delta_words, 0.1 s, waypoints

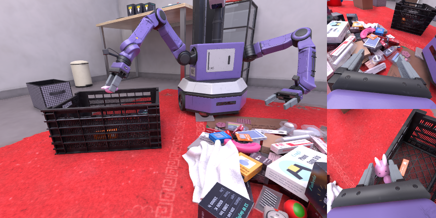R -250 146 711, -45 78 -42, -68 1 73, 41. L 580 285 796, -88 36 -31, -31 7 95, 94. Camera 461, -1 34 94, 100 4 0

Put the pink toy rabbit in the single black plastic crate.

R left 61 up 8 away 74 cw 13 tipleft 1 close 13 L right 0
